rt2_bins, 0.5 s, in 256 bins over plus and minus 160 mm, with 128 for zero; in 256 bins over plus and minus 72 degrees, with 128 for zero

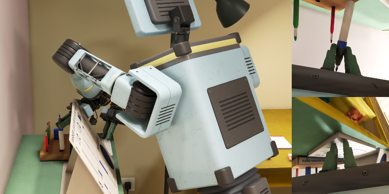R 478 7 27, -15 64 -76, -97 -24 0, 13. L 487 240 137, 12 90 -41, -97 19 14, 18. Base. Camera -867 1301 762, 63 -72 -29, -75 -66 3

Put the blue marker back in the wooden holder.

0 128 128 128 128 128 128 224 127 128 125 127 117 141 255 128 128 128
